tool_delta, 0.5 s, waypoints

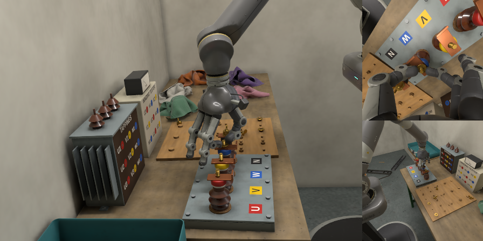R 74 444 957, 2 100 -1, -83 1 -55, 15, tips 0 -22 158, 30 95 176, 0 17 160, -30 95 176. Camera 573, -4 35 94, 99 10 0

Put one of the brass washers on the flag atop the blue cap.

R500500504500500500485t500503499i500501499m500496498r500500500
